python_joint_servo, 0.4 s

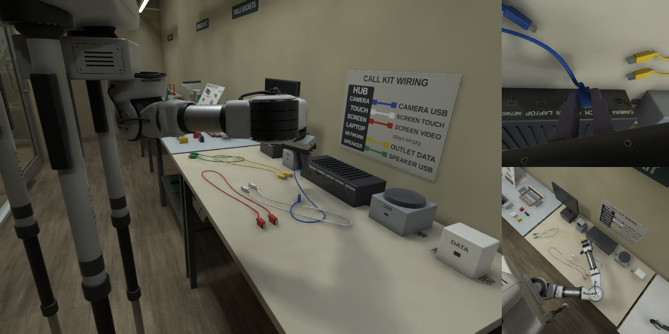R joints 48 96 -93 117 79 -68 42, 743 121 91, 32 19 -93, -50 87 0, 16. Torso joints 613. Base. Camera 331 -759 425, 23 91 -34, 97 -24 2
arm.servo_j([0.837, 1.672, -1.620, 2.038, 1.387, -1.184, 0.734])
arm.gripper.move(0.016)
torso.move(0.613)
base.move(0.000, 0.000, 0.000)

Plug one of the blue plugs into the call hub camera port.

arm.servo_j([0.696, 1.707, -1.643, 2.013, 1.333, -1.276, 1.131])
arm.gripper.move(0.008)
torso.move(0.611)
